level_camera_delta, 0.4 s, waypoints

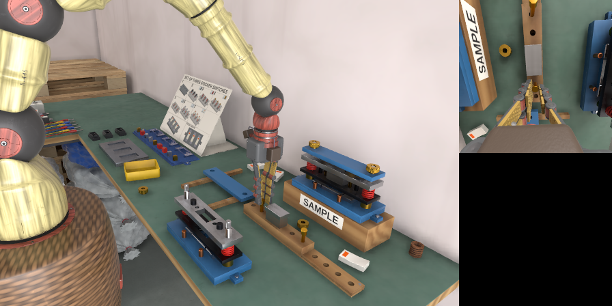R 102 492 865, 1 100 0, -83 0 -55, 14. Base. Camera 570, 1 38 92, 100 -2 0

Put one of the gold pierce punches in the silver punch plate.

R492425496500501500486 B500500500
